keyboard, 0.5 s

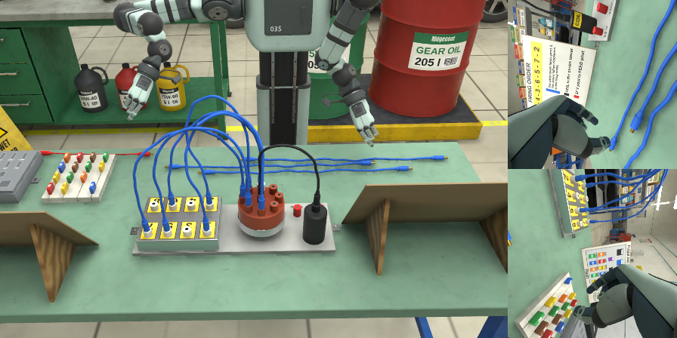R -368 674 1102, -58 82 -6, 3 -6 -100, 14, tips 13 20 105, 13 58 106, 5 36 62, -9 34 55. L 320 762 1079, 49 87 0, 1 0 100, 14, tips 13 -21 105, 13 -58 106, 6 -37 62, -8 -34 55. Base. Camera 856, -1 63 78, 100 2 0

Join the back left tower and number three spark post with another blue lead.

R> d60 f47 s6 k1 e3 l5 L> d2 f21 s1
